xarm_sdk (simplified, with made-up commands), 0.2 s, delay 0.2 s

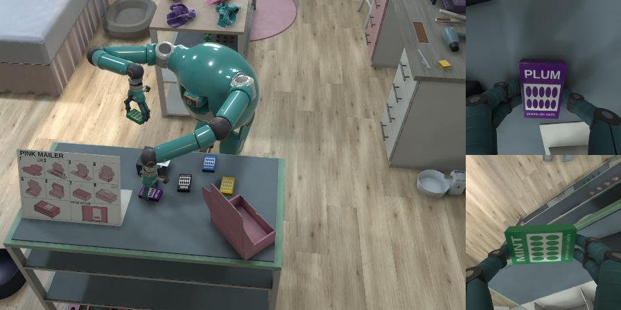R 385 -159 976, 18 0 -98, 0 100 0, 86, tips 0 -54 145, 12 49 147, -12 49 147. L 637 136 866, 4 -12 -99, 94 34 0, 52, tips 0 33 145, 12 -37 146, -12 -36 147. Base. Camera 1467 1168 2467, -56 -40 -73, -58 81 0
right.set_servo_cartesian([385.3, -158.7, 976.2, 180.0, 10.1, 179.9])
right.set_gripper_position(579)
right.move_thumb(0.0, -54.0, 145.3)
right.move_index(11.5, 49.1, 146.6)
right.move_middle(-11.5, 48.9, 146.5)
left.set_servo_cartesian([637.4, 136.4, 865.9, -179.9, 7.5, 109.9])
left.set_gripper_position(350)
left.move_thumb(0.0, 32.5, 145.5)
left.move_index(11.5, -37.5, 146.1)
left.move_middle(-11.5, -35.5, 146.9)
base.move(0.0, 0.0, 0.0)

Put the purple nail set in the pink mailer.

right.set_servo_cartesian([386.3, -158.8, 975.8, 180.0, 10.1, 179.9])
right.set_gripper_position(479)
right.move_thumb(0.0, -43.8, 145.5)
right.move_index(11.5, 41.4, 146.7)
right.move_middle(-11.5, 40.2, 146.6)
left.set_servo_cartesian([625.4, 149.8, 926.1, -180.5, 7.6, 115.9])
left.set_gripper_position(246)
left.move_thumb(0.0, 24.6, 143.4)
left.move_index(11.5, -29.0, 145.9)
left.move_middle(-11.5, -24.9, 145.3)
base.move(0.0, -0.1, 0.0)
